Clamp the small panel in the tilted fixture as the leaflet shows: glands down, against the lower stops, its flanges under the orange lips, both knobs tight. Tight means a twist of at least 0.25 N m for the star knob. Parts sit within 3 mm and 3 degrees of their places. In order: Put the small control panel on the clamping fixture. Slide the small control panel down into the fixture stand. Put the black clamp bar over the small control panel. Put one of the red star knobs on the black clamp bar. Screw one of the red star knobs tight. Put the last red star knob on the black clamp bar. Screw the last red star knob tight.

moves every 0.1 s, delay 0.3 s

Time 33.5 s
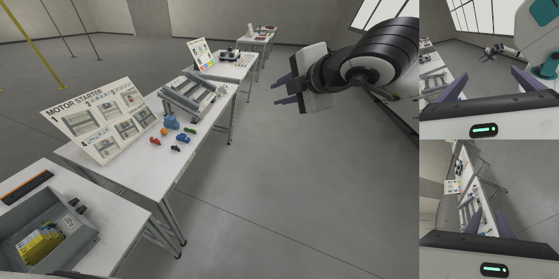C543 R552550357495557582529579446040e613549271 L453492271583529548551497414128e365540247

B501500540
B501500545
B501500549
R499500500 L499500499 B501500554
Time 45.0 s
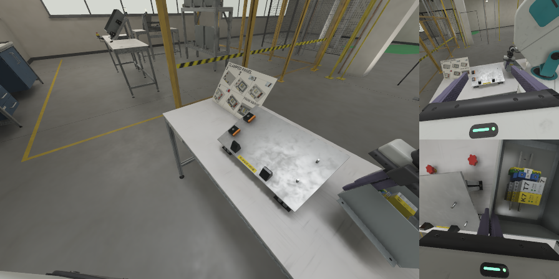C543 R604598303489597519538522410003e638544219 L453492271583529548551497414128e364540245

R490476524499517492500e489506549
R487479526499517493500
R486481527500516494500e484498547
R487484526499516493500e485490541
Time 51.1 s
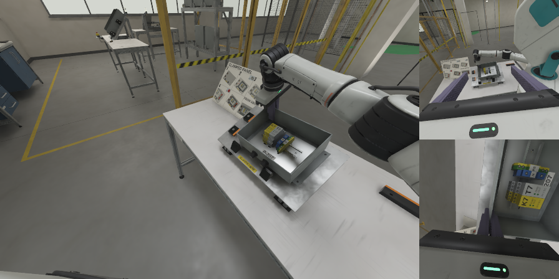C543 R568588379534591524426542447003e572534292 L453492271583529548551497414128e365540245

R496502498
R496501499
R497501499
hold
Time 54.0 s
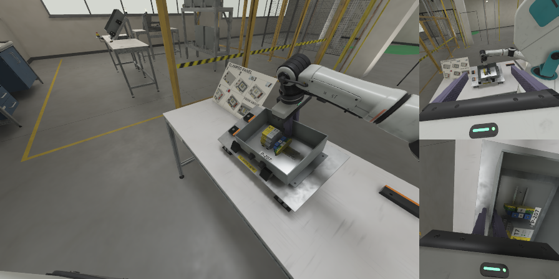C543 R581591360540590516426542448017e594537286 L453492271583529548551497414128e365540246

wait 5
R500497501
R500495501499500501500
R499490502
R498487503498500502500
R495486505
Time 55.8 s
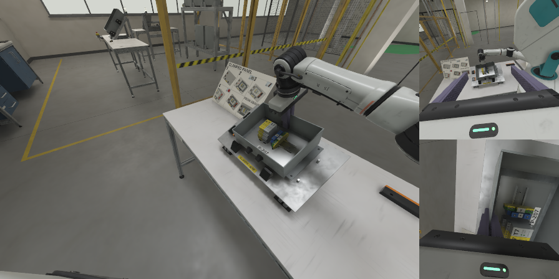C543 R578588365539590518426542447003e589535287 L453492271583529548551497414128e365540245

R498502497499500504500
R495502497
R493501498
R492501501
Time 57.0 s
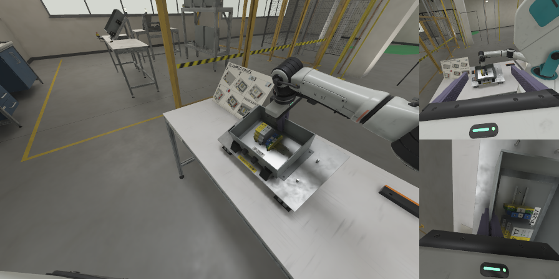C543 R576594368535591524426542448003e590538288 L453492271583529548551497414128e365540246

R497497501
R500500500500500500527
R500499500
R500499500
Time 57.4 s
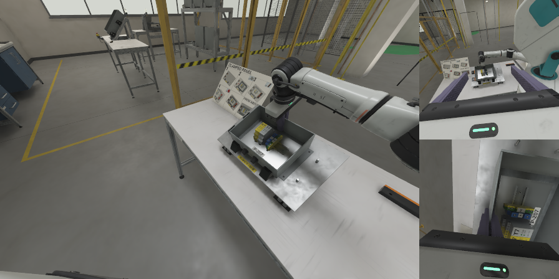C543 R576594369535591524426542448003e590538288 L453492271583529548551497414128e364540246

hold
hold
hold
R500501499
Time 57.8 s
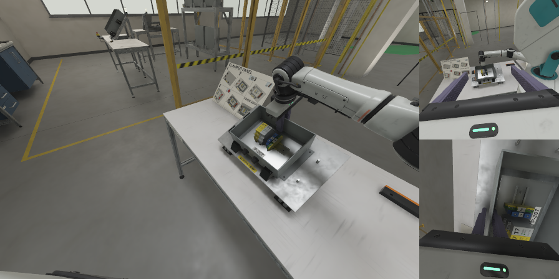C543 R576593368535591524426542448028e591538288 L453492271583529548551497414128e365540246

R499497498
R497492497
R494484496
R490476494
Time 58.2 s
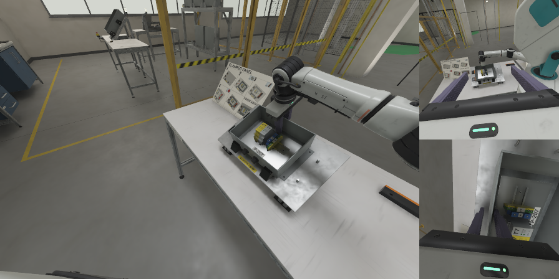C543 R576593368535591524426542448030e590538288 L453492271583529548551497414128e365540246

R487469492
R487466491
R488468492
R489473493
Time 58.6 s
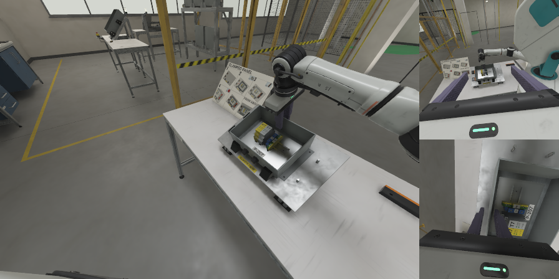C543 R573585366535591524426542448030e590535288 L453492271583529548551497414128e365540246

R492481495
R496488497
R499495498
hold
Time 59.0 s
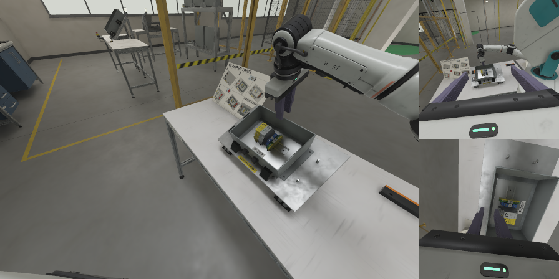C543 R568571363535591524426542448030e588528288 L453492271583529548551497414128e365540246

hold
R502498499501500499500
R507495498503500499500
R519491494508499498500e528494486
R531490489512498497500
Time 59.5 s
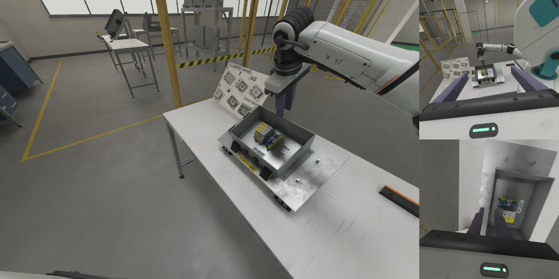C543 R567569362535591524426542448030e588526288 L453492271583529548551497414128e365540246

R544495483513497497500
R553500480514497496500
R556507478514497497500
R555512476512497498510
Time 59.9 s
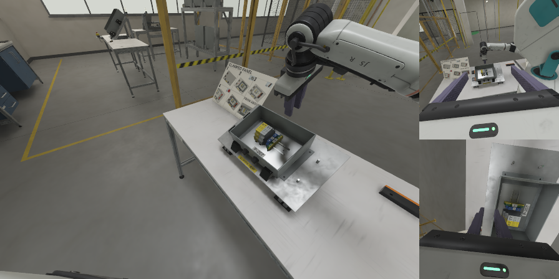C543 R575566359537586534428550452030e599525282 L453492271583529548551497414128e365540246

R556515475509498498500
R555517476506498499518
R554519476504498500500
R554520475502498501514
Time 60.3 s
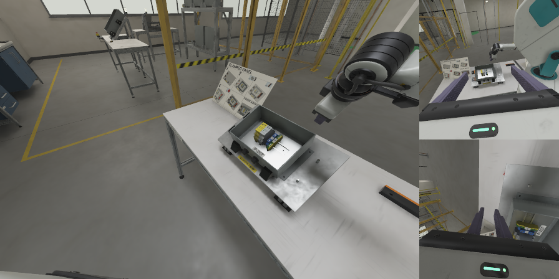C543 R599569350539575553433563460030e624531261 L453492271583529548551497414128e365540246

R554523474500499502500
R553524474498500503508
R552526474495500504500
R552527474493500505506
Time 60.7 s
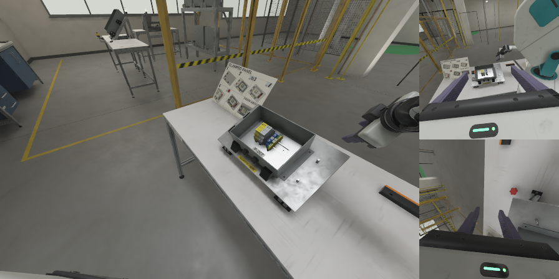C543 R623577340537571560434566463056e636537235 L453492271583529548551497414128e365540246

R552529474491501506500
R551530473489501507500
R549532473487501508500
R548533473485502508500
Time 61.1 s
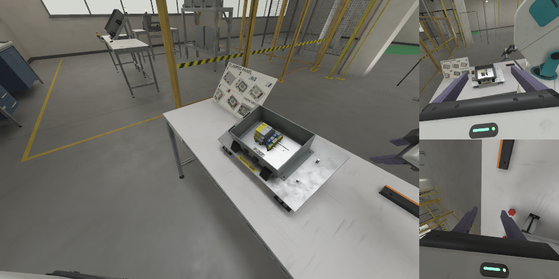C543 R644587330533576556431560460070e638539218 L453492271583529548551497414128e365540246

R544535474483503508500
R540536476482503509500e498503537
R532533480483503508500e495503543
R525528485485502506500
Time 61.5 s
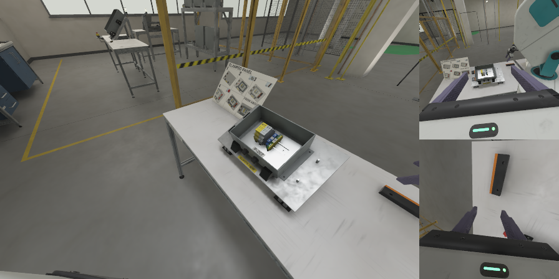C543 R669602317524589538424541450070e638539218 L453492271583529548551497414128e365540246

R517524488488502505500
R510516493492502503500
R505508497496501501500
hold
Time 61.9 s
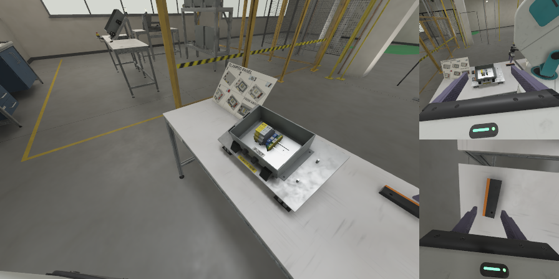C543 R683617309512598514418518445070e636542236 L453492271583529548551497414128e365540246

R501500499499500499500
R501500499
hold
hold
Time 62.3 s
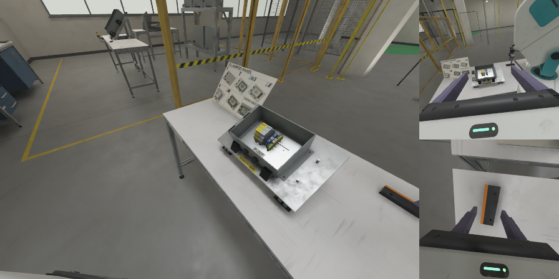C543 R686621307509599507417511446070e632544245 L453492271583529548551497414128e365540246

R500504500
R501508501
R501514501
R501518501
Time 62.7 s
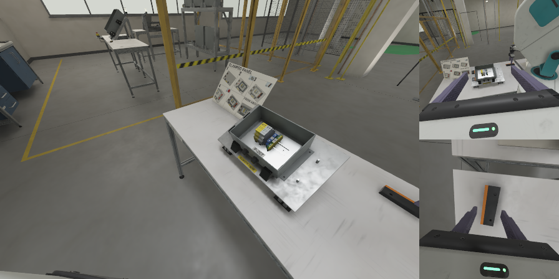C543 R686621307510599506417511446070e632544245 L453492271583529548551497414128e365540246

R501519501
R501518501
R501515501
R501511500
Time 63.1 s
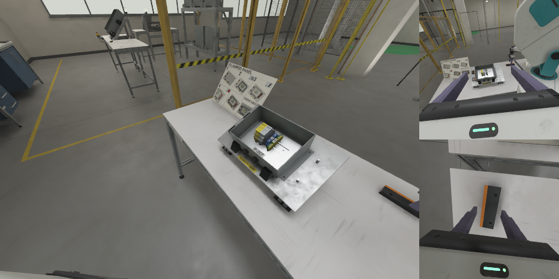C543 R686627307510599506417511446070e631547248 L453492271583529548551497414128e365540246

R501507500
R501504500
hold
hold
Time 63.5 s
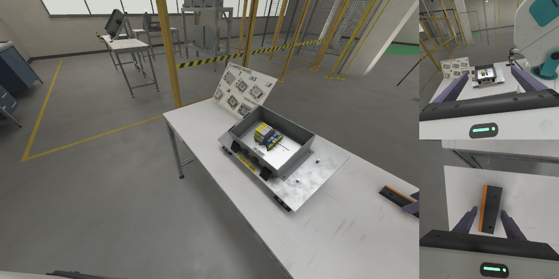C543 R687634307510599506417511446070e629550251 L453492271583529548551497414128e365540246

R500500500500500500460
R500500500500500500460
R500501500500500500460
hold
R500500500500500500460
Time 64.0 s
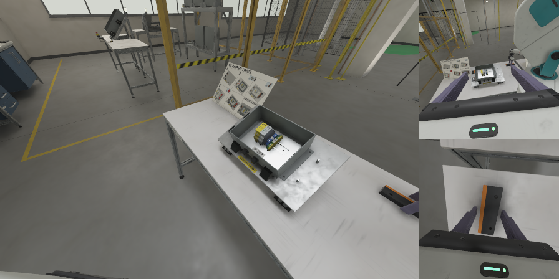C543 R687635307510599506417511446070e628551252 L453492271583529548551497414128e365540246

R500500500500500500490
R500500500500500500490
R500500500500500500490
hold
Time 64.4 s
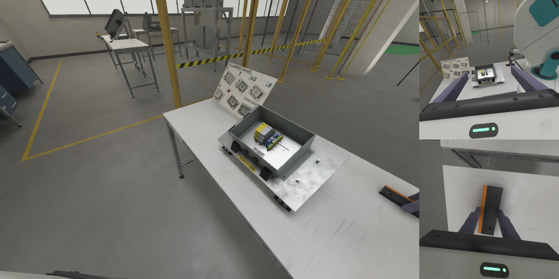C543 R687635307510599506417511446052e628551252 L453492271583529548551497414128e365540246

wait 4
R500497500
R500491499
R501479495501498500500
R501469490501494499500
R496462484501489498500
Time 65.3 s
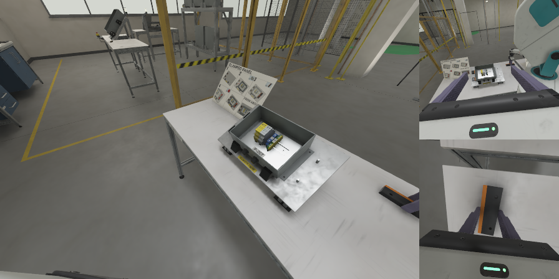C543 R687635307510599506417511445052e628551251 L453492271583529548551497414128e365540246

R488461481502485498500
R476465482502483498500
R464468486501481497500
R454471492501479496500
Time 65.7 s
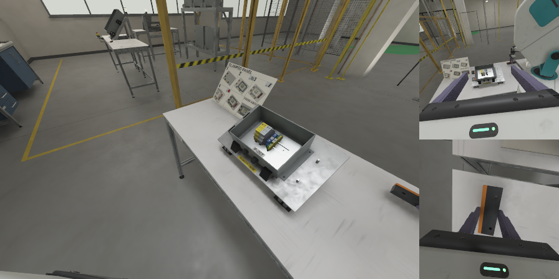C543 R687623303511599508423514438052e635544238 L453492271583529548551497414128e365540246

R448475497501479496500
R445479501500479496500
R444481505501478495500
R443483507501478495500
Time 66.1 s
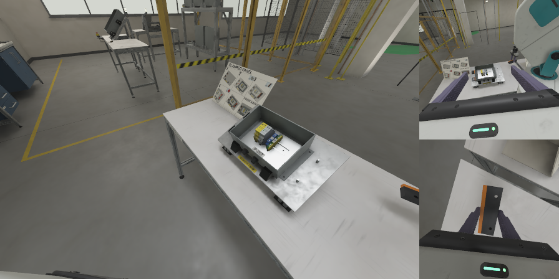C543 R673609297514598514444520419052e638539216 L453492271583529548551497414128e365540246

R442484508500479495500
R442486510500479494500
R442488513500479493500
R442489514499479493500
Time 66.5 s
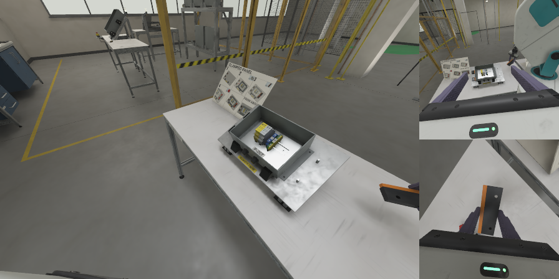C543 R648601297517596521475525406052e638538208 L453492271583529548551497414128e365540246

R442490515499479493500
R443491516500479493500
R444493517500480492500
R445495520499480492500e492496551 Le499500500
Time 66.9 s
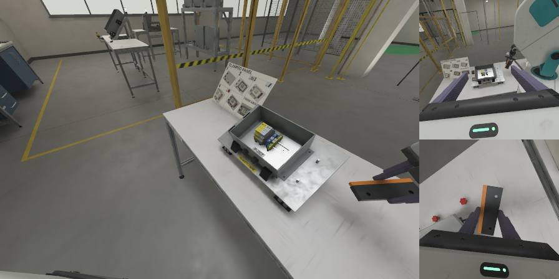C543 R623595302520594526508525404052e638538215 L453492271583529548551497414128e365540246

R447497524499480492500e487494555
R454500524499482492500e484497551
R463504522499485493500e483500543
R476503517500490495500e488501528
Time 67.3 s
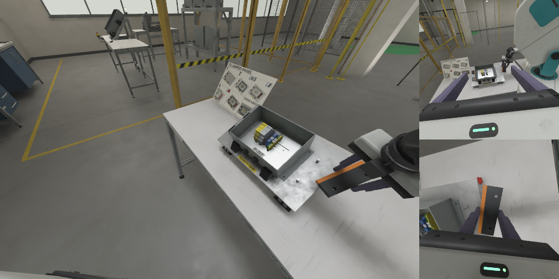C543 R598592309523592532540521411052e636538234 L453492271583529548551497414128e365540246

R488502511500494498500e492499514
R495501505
hold
R500498500501500500500
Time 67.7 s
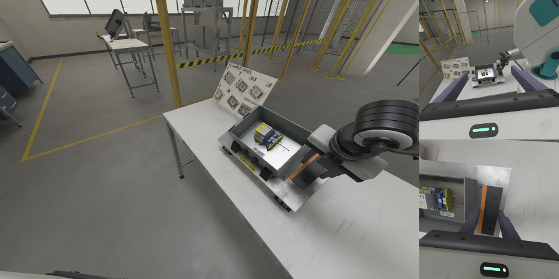C543 R582594318525590537561515422052e629538253 L453492271583529548551497414128e365540246

R500499499
hold
hold
R500499500
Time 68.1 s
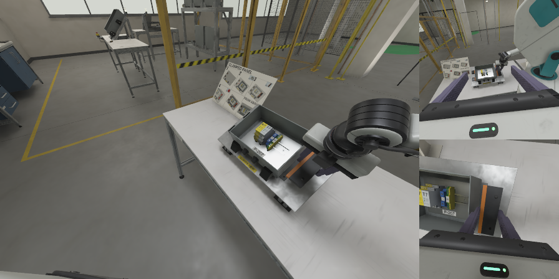C543 R581594320524590537563515423052e628537254 L453492271583529548551497414128e365540245

R500500501
R500501503
R500503504
R500503504
R500503503501500499500
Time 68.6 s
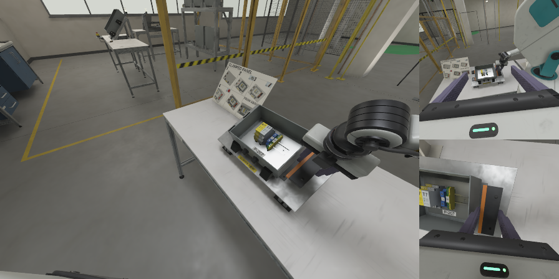C543 R581594320524589537563515423052e628537254 L453492271583529548551497414128e365540245

R500503503
R500504502
R501504502
R502504501
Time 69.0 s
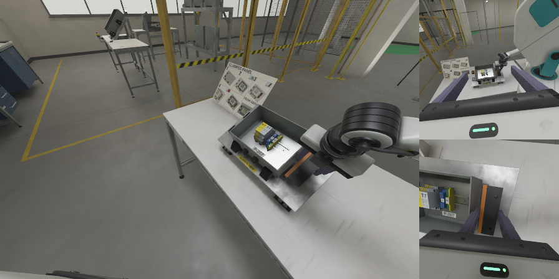C543 R581596321525589538563515423052e627538255 L453492271583529548551497414128e365540245

R502504501
R502504501
R502504501
R502504501
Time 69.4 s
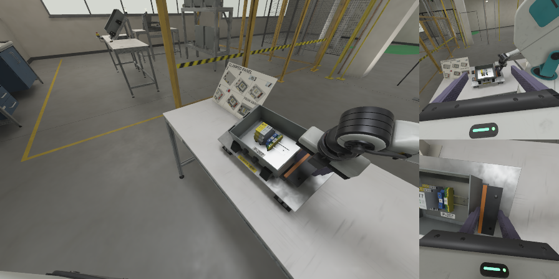C543 R582598322525589538563515423052e627539255 L453492271583529548551497414128e365540245

R502504501
R502504501
R502504501
R502504501
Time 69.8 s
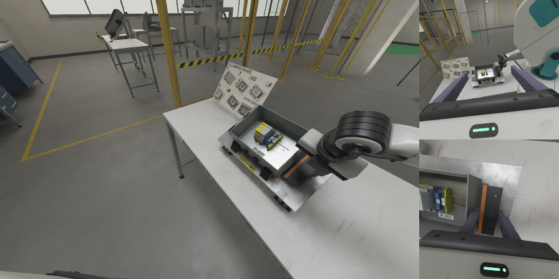C543 R582600323525589538563515424052e628540255 L453492271583529548551497414128e365540245

R502504501
R501504501
R501502500
hold
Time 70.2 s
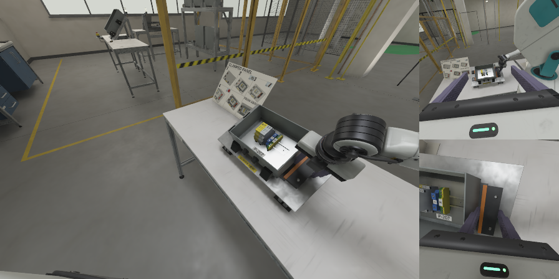C543 R583602324525589538563515424052e628541255 L453492271583529548551497414128e365540245

hold
R500499499
R500499499500500500510
R500499499500500500505
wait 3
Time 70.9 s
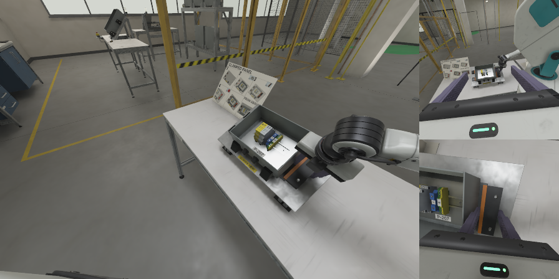C543 R583603324525589538563515424052e628541254 L453492271583529548551497414128e365540245

R500498500
R499496498
R498492496
R496487495
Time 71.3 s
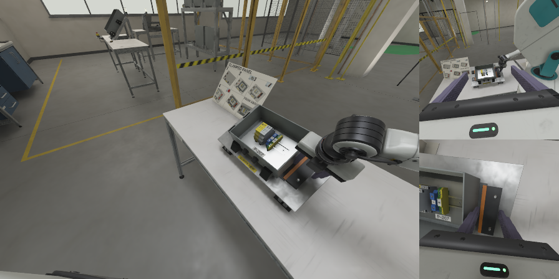C543 R584603323525589538563515424057e628541254 L453492271583529548551497414128e365540245

R495482493
R495480490
R495480489
R496481491
